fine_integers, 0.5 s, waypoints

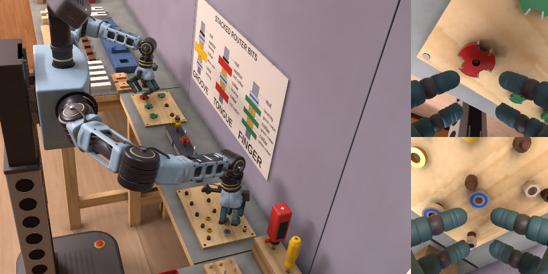R 502 -432 31, 14 -10 -98, 59 81 0, 19, tips 19 -18 109, 19 17 109, -19 17 109, -19 -17 109. L 381 369 41, -13 -12 -99, 67 -74 0, 32, tips 19 24 109, 19 -25 109, -19 -24 109, -19 24 109. Base. Camera 6 -1347 1044, 31 76 -57, 94 -32 9
50161,-43154,3136,9143,28266,-786,1902,1860,-1803,10932,1857,1719,10908,-1857,1714,10887,-1857,-1730,10896,38085,36895,4137,28628,11073,-2487,3250,1857,2409,10886,1857,-2461,10941,-1857,-2377,10907,-1857,2376,10906,0,0,0

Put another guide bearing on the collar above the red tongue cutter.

50186,-43158,1294,9143,28268,-786,1942,1859,-1881,10940,1857,1736,10896,-1857,1723,10878,-1857,-1738,10887,38085,36884,4138,28618,11069,-2492,3233,1857,2424,10882,1857,-2435,10930,-1857,-2401,10918,-1857,2401,10918,4,3,0
